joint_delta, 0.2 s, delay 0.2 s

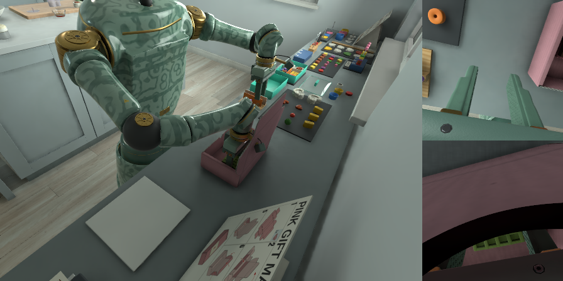R joints 87 15 -88 84 109 -104 103, 525 -36 810, 0 1 -100, -2 -100 -1, 56. L joints 79 48 -56 119 133 -140 118, 468 221 941, 10 -1 -100, 0 -100 1, 35. Torso joints 240. Base. Camera 732 -547 1389, -38 63 -67, 81 58 8

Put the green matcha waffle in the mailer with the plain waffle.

R502500500500502499500499 B500500500
